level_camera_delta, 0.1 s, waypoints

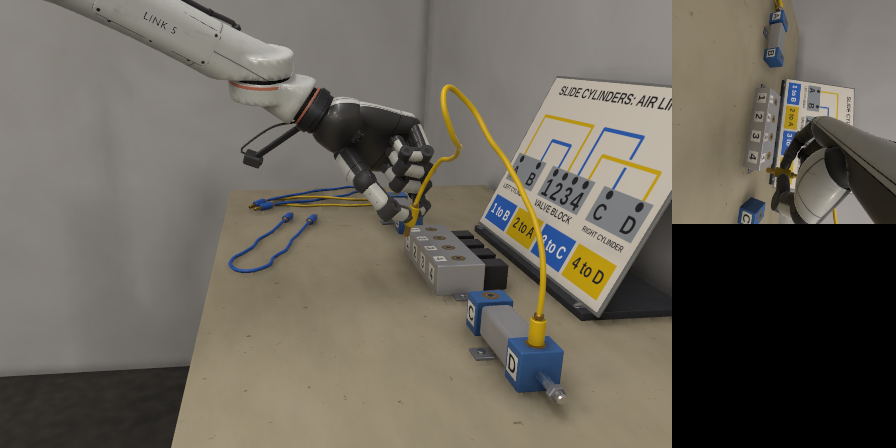R 114 221 778, 53 67 -53, 67 5 74, 0, tips 24 51 155, 28 80 156, 9 64 89, -15 61 79, -31 60 72. Base. Camera 332, 0 28 96, 100 0 0

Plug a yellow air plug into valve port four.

R511504509494495491501t503522489i502480488m500500500r500501499l500500500 B500500500
